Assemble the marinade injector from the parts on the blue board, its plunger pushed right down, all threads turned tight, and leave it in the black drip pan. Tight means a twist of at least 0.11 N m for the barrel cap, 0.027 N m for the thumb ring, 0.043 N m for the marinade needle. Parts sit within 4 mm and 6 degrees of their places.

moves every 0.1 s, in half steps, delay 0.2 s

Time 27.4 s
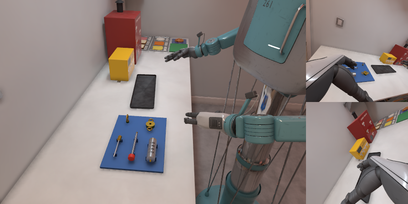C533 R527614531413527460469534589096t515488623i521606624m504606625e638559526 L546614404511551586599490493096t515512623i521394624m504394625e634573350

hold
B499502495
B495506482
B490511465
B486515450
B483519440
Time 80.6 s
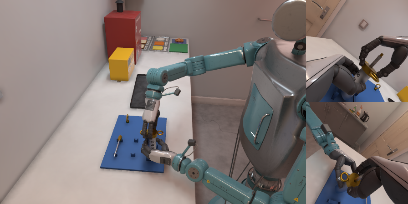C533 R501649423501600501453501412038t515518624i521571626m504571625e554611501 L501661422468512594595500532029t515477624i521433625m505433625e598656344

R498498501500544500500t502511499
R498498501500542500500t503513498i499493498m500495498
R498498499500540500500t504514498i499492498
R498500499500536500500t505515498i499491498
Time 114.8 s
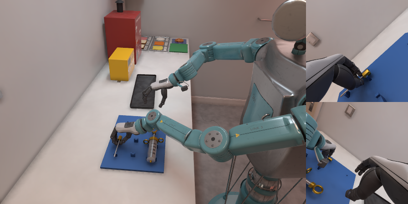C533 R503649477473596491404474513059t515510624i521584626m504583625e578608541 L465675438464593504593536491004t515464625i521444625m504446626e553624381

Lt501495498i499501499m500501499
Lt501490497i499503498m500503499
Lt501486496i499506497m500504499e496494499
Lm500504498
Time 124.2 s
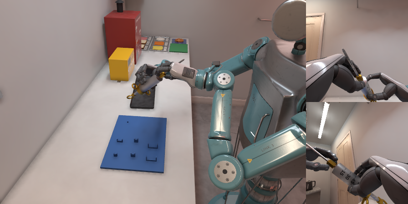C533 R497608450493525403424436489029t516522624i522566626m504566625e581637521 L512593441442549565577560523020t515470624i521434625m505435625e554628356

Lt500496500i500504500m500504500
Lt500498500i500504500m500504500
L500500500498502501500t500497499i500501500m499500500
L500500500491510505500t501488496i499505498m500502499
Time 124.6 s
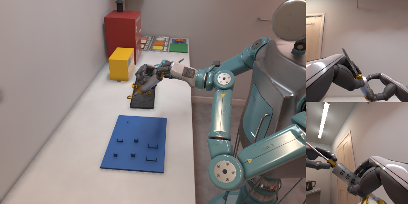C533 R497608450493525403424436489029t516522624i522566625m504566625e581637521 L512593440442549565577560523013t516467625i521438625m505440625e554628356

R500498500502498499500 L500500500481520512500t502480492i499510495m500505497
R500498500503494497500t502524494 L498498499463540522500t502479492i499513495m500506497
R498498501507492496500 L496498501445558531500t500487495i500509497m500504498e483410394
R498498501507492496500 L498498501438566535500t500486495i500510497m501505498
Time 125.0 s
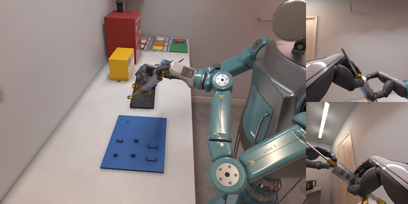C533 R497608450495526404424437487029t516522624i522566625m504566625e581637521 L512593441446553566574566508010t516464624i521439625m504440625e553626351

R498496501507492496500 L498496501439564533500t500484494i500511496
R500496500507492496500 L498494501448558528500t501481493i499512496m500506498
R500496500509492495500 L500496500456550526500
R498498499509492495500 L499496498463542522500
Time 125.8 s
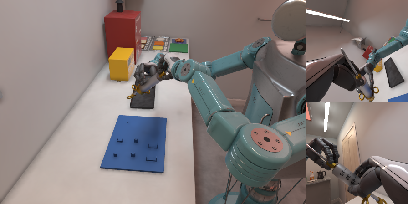C533 R497608450509537408422445470029t515521625i522565625m504566625e574629523 L512593441465580549514556418009t516464624i521439625m504440625e550576328

R499498498509492495500 L501498502470532517500t500485495i500510497m500506498
R500496500507492496500 L503498503463540522500t500487495i500509497m500505498
R498496501507492496500 L503500503454548526500t500485495i500510497
R498496501507492496500 L504500505445560531500t500483493i499512496m501506497
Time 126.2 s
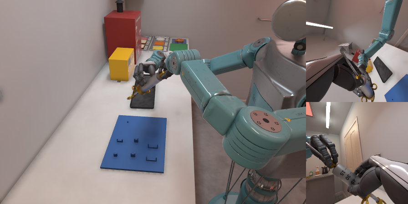C533 R497608450515542410422449463029t515522625i522565625m504566625e572626523 L512593441465585541492540409010t516464624i521439625m504440625e549573332

R498496501507492496500 L504500505438568535500t500481493e482454593
R498498501509492495500t505524494 L504500505432572539500
R498496499510492497500 L506500505430572540500m500507497
R499498498507492496500 L505502503430572540500
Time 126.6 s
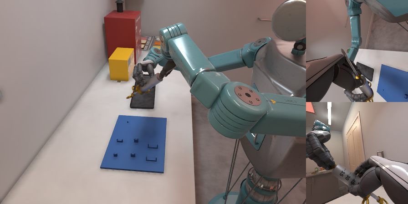C533 R496608450523546414424454455030t515521625i522565625m504566625e568621522 L512593441457588518441487420010t515464624i521439625m505440625e544565353

R499498498507492496500 L504502501430572540500e521448598
R498496499507492496500 L504504501431572542500
R498496499509492495500 L504504499431572542500
R498496499509494495500 L504504499429572542500
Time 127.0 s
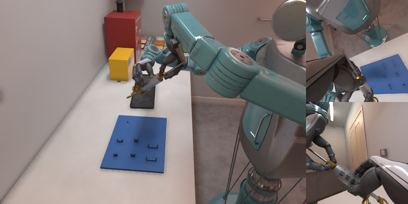C533 R496608450528550418425458448030t515521625i522565625m504566625e565618520 L512593441440580505423444469009t515464624i521439625m504440624e546557369

R498496499507494496500 L503504497429572542500
R498498501507492496500 L503504497430572540500e525472534
R498498499509492495500 L503504495430572540500e516482520
R498498499509492495500 L500504494430572540500e507494508
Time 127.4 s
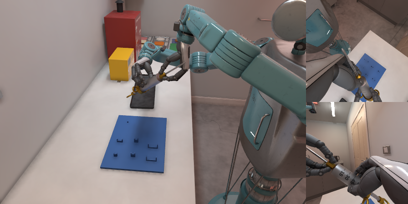C533 R496608450534554423427464442030t515521625i522565625m504566625e562614519 L512593441421561506446427541009t515464624i521439625m504440624e551551383

R498496499507492496500 L500504494430572540500e494508495
R498498499507492496500t504525493i498486496 L498502494431574542500e487514483
R499498498507492496500 L498502494432574539500e481518470
R499498498509492495500 L501502496432572539500e480518460
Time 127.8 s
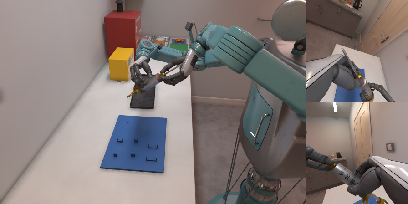C533 R496608450542557429430470435029t517522625i521566625m504566625e558609515 L512593440414543527509460591009t515464624i521439625m504440624e552550384

R498498499509492495500 L501500498432572539500e506474463
R498498499507492496500 L499500496434570539500e538428472
R500496500507494496500 L499496496439564535500
R500498500505494496500 L501498496453548525500
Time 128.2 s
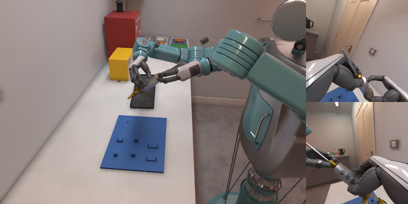C533 R496608450547559435433476430029t516522624i520566626m504566625e556605512 L511593441422538549556508583009t515464624i521439625m504440625e551550378

L499500496471530515500
R498500499502498499500 L499500498486514508500t501485495i499511496m501506498
R500498500502500499500t502524493i500485495
L502498501500500500500t501487496i499509497m500505498
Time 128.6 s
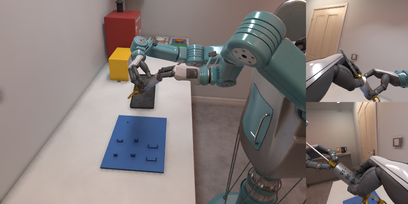C533 R496608449551560438435479427029t516522624i520566626m504566625e554602509 L512593440432543560573541554009t515464624i521439625m504440625e557539372

R501498502 Lt500488496i500508497
hold
L500498500
Lt500491497i499506498m501504498
L499498498504498499500t500497499i500502499m500501499
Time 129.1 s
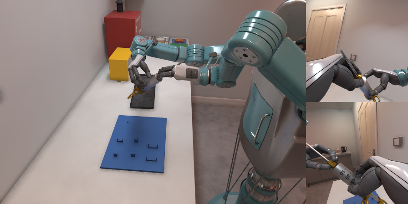C533 R496608450551561439435480427029t516522624i521566626m504567625e554602509 L512593441432543560574541554010t515465624i521439625m504440625e557539372

L499498496509498495500t500501500i500499500m500499500
L499496496511498495500t500501500i500499500m500499500
L499498496510496493500t500501500i500498500m500498500
R500500500498502501500 L502500499512488490500t500502500i500498500m500497500
R500500500496502501500 L502500501521478485500t500507500i500494500m500494500
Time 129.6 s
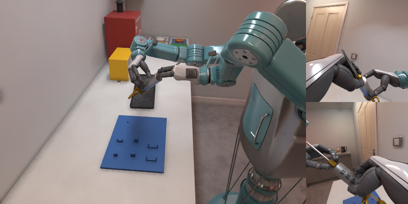C533 R496608450551561439435480427029t516522624i521566626m504567625e554602509 L511593440433541561574535557014t515467624i521437625m504438625e556539371

R502500501494504502500 L501500504537458476500t500508500i500494500m500494500
R502498501492508502500 L501500504552440466500i500496500
R501498504491508505500 L504500507561430459500e467564535
R501498504489508505500 L504500505565428458500e463576530
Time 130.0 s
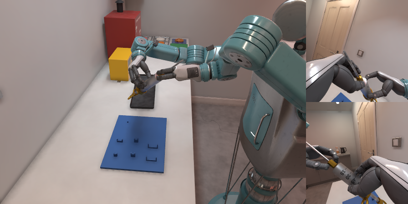C533 R496608449548559436433477429029t516522624i521566626m504567625e555605512 L511593440425539553561511578027t515474624i521431625m504432625e554544376

R502500501491510505500 L501502502566426457500e482548530
R502498501491510505500 L501498502565426460500e502510529
R503498503491508505500 L502496506565426460500e511490522
R503498503491508505500 L499496504567426459500e509486510
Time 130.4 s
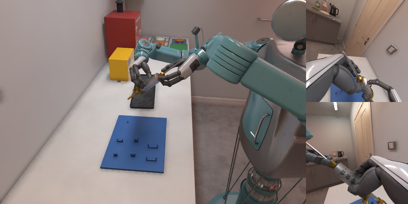C533 R496608450542557429430471435029t516522624i521566626m504567625e558609515 L511593440416543532515462591029t515475624i521431625m504431625e549554381

R502500501491510505500 L499498502567426459500e503492497
R502500501491510505500 L499496502567428459500e497496484
R501500502491510505500 L496494501566428457500e491504469
R501498502491508505500 L496494501566428457500
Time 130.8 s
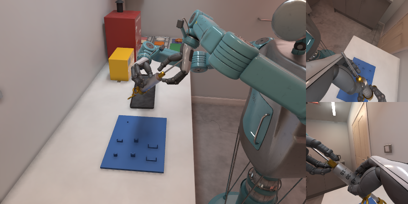C533 R496608450534553422427463443029t516522624i521566626m504567625e563615519 L512593440421561509449428547029t515475624i521431625m504431625e550552382

R502498501491508505500 L496496499567426459500
R502500501491510505500t502523493 L495498497565426460500e476536426
R502500501492510507500 L497498497566428457500
R502500501493510506500 L497498497566428457500
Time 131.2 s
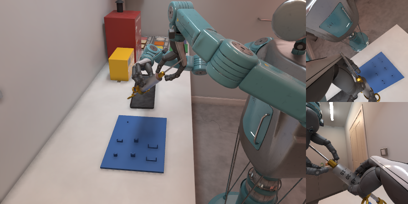C533 R496608450528549417425458449029t516522624i521566626m504567625e565618520 L512593440438578505422439484029t515475624i521431625m504431625e547556375

R502500501493508504500 L496500495567426459500
R502498501491508505500e517514509 L496500495567426459500
R504498501491510505500 L499500496565428460500
R502500501491510505500 L501502496563430460500
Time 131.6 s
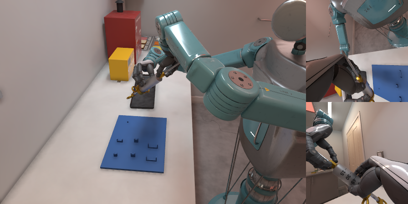C533 R496608450520545413423452457029t515522624i521566625m504567625e569623522 L511593440458589518437486424029t515475624i521431625m504431625e543566355

R502500501491508505500 L501502496558436464500
R502500501491508505500 L499502496551444468500e526514434
R502500501491508505500 L501502498544454472500
R503500503493508504500 L504502499537462476500e516520464
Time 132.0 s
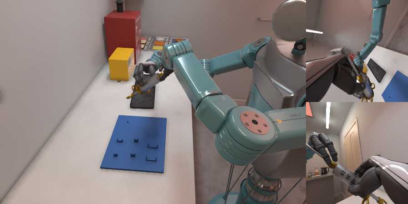C533 R497608450511539409423446467029t515522624i521566625m504567625e573628523 L511593440468585542492542410029t515475624i521431625m504431625e548577331

R502498501493510506500 L504500501535464479500
R502500499492510507500 L502502501535462479500e501586496
R502502499491508505500 L502502499539458476500
R502500501491508505500 L498502499542452473500
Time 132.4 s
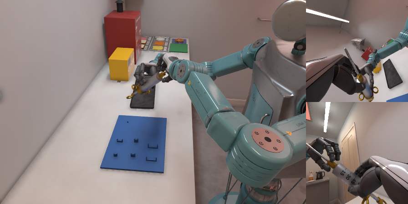C533 R497608451504535406423442475029t515522624i521566625m504567625e576630523 L512593440468578554522562424029t515475624i521431625m504431625e550582327

R502498501491510505500 L499500498546448472500
R502502501491510505500 L499500498548446471500
R502500501495506504500 L499500498541454477500
R502500499497504503500 L499500498529468485500
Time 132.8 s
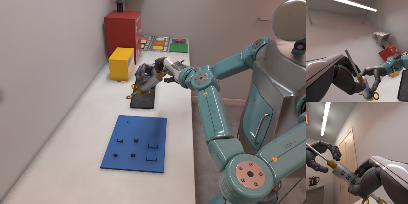C533 R497608450497529404423438484029t515522624i521566625m504567625e579635522 L512593440462567564555572458029t515475624i521431625m504431625e551606331

L500500500514484492500
hold
hold
hold
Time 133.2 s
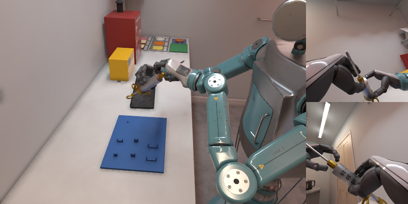C533 R497608450493526404424436489029t515522624i521566625m504567625e581637521 L511592440454557568571570490029t515475624i521431625m504431625e553620341

hold
hold
L502500501
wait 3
L501504502499496502500t501495500i500503500m500504500
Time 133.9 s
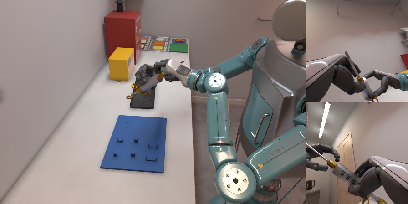C533 R497608450493526404424436488029t515522624i521566625m504567625e581637521 L512593440454557568571570490029t515475624i521431625m504431625e552620341

L501506504495494506500
Lt500495500i500503500m500504500
Lt500496500i500503500m500504500
L500500500t500497500i500503500m500504500
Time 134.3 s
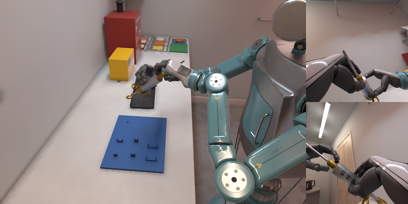C533 R497608450493526404424436488029t515522624i521566625m504567625e581637521 L512593441451557566570571490022t515471624i521433625m504435625e552620342

Lt500496500i500503500m500504500
Lt500501500i500503500m500504500
Li500503500m500504500
Li500503500m500504500
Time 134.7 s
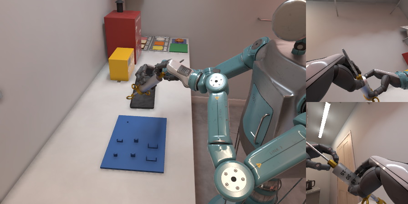C533 R497608450493526404424436489029t515522624i521566625m504567625e581637521 L512593441451557566570571490014t515468624i521437625m504440625e552620343

L500500500498502501500i500503500m500505500
L500500500491508505500i500503500m500499500
R500498500502498499500 L500500500480520510500i500504500e493460464
R500496500505494496500t504524494 L501500502464538519500i500504500
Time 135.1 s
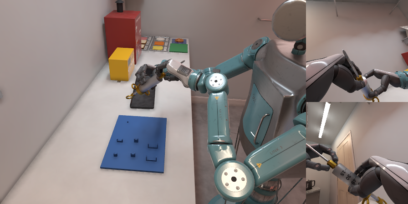C533 R497608450493526404424436488029t514522624i521566625m504567625e581637521 L512593441451558565569571488014t515471624i521441625m504444625e552620342

R498496501507492496500 L499498502452552527500t500494499i500501500m500503500
R498498501507492496500 L498496501450556528500t501486496i499505497m500506498
R498496501507492496500 L500496500454552526500t502479493i499510495m501508497
R498496501509492495500 L500496500461544522500t501479493i499512495m501509496
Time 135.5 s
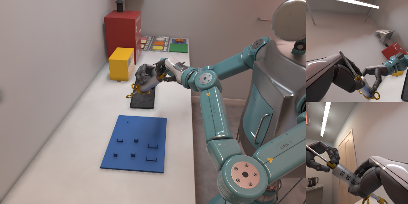C533 R497608450497530405424438483029t515522624i521566625m504567625e580635522 L512594441460569560549572450012t516469624i521443625m504442626e550606333

R498496501509492495500 L500496500466536519500
R498498501509492495500 L500496500471530515500
R498498501509492495500 L501496502473528514500t500483494i500509496
R498496501509490495500 L501498502473528514500t500487496i500507498m500507497
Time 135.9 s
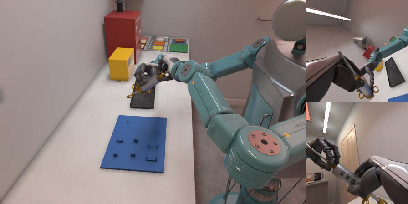C533 R497608450505536407423442473029t516522624i521566625m504566625e576630523 L511594441465580549516557419009t516467624i521444624m504442625e550578328

R498496501507490496500 L502498501471532515500
R499498498507492496500 L503498503464540519500
R499498498509492495500 L503500503456548526500i499507497
R498496501509492495500 L504500505445560531500t500485495i499508497m501508497
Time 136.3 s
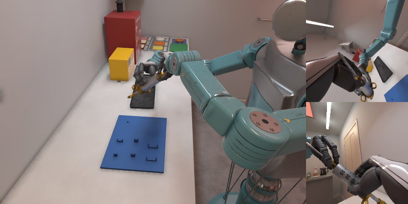C533 R497608450513541410423447465029t516522624i521566625m504566625e572626523 L511594441466586539489537408009t516467624i522444625m503442625e548574334

R498496501507492496500 L504498505436568536500t500482494i499509496m501509496
R498498499507490496500e493490498 L506500505432572539500t500484495i499508497m501508497e492444605
R498496501507490496500 L505500503430572540500t500482494i499509496m501509496
R498496501509492495500 L505500503430572540500t500480493i499510496
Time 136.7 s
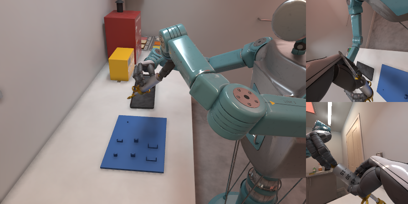C533 R496608450519545413424451458029t516522624i521566625m504566625e570623522 L511594441459589521448496415008t516467624i521444625m503443625e544569347

R498496501509492495500 L505502503430574540500e518450603
R499498498509492495500 L506504500430574540500m501510496
R498496499509492495500 L506502498429572540500
R498498499509492495500 L503504497429572540500
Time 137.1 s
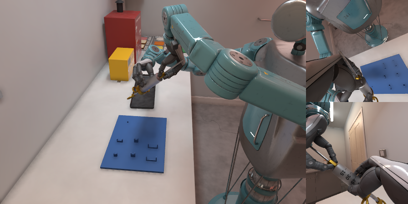C533 R496608450527550418425457449029t515522624i521566625m504566625e565618521 L512594441438578504423441477008t516467624i521444625m503443625e547556374

R498498499507492496500 L501502498430572540500e527470548
R498498499507492496500 L503502497430572540500
R499498498509490495500 L503504495431574542500
R498498499509490495500 L503504495431574542500e506494507
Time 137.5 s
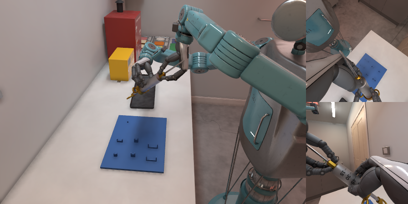C533 R496608450534554423427463442029t515522624i521566625m504567625e562614518 L512594441420560506450428548008t516467624i521444625m503443626e552550385

R496498499509492495500 L500502494430574540500e492512494
R498498499509492495500 L498502494430572540500t499481493m501510495e483522484
R498498499509492495500 L500502494432572539500e481518472
R498498499509492495500 L501500496432574539500e480514456
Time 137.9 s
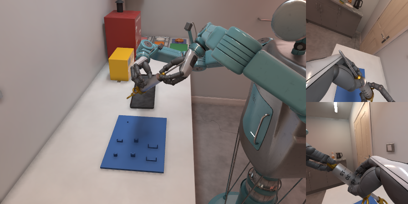C533 R496608450541558429431469435029t515522624i521566625m504567625e558609515 L511594441414543526508460591008t516467624i521444625m503443626e552551384

R498498499509492495500 L501500496432574539500e501478456
R498498499507492496500 L499500496434572539500e538428472
R499498498507492496500 L499498496438566535500
R502498499505494496500 L501498496454550526500
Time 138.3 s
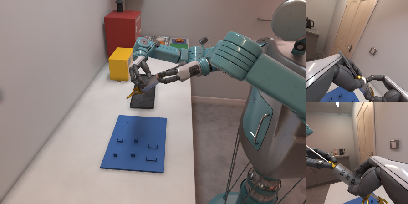C533 R496608450547560435433475430029t515522624i521566625m504567625e556605512 L511594441422539548555508583008t516467624i521444625m503443625e550551378

L501500496471532515500
R498500501502498499500 L499500498485514507500
hold
Lt498481493
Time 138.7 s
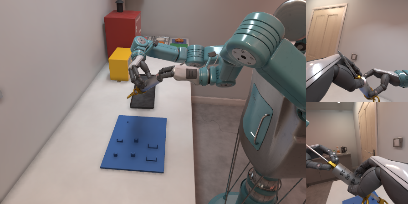C533 R496608449550561438436478427029t515522624i521566625m504566625e554602510 L511594441432543560573540555008t516467624i521444625m503443625e557540373

R500498500
L501500498502500499500t498486495i499507497m501508496
L503500497506500500500t500495499i500502499m501503499
L503500497510498499500t501501500i500499500m500499500
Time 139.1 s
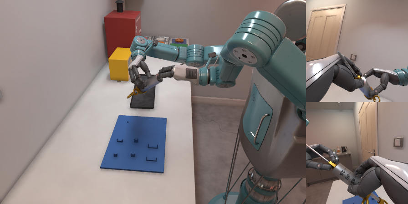C533 R496608449550561439436479426029t516522624i521566625m504566625e554602509 L511594441432543559573541554008t516467624i521444625m503443625e557539373

L503498495510496499500t501501500i500499500
R498498501499502498500 L503498495511494497500t500501500i500498500m500499500
R500498500497502497500 L503500497514490492500t500502500i500498500m500498500
R500498500495502497500 L500498500520480484500t500505500i500494500m500493499
